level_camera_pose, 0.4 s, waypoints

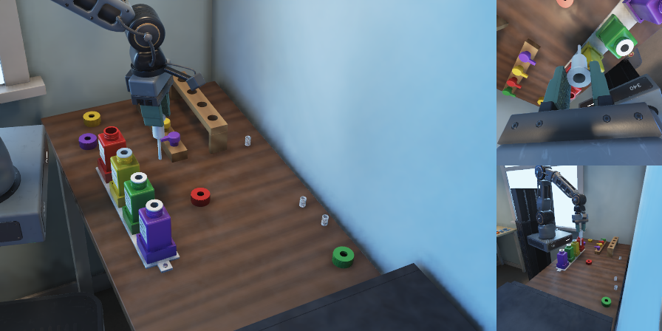R -148 744 1100, 10 99 -3, -23 -1 -97, 29. Base. Camera 1728, 3 62 79, 100 -5 0
R463686525510599497477499403029 B500500500

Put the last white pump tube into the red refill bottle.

R435681544509600497477499403026
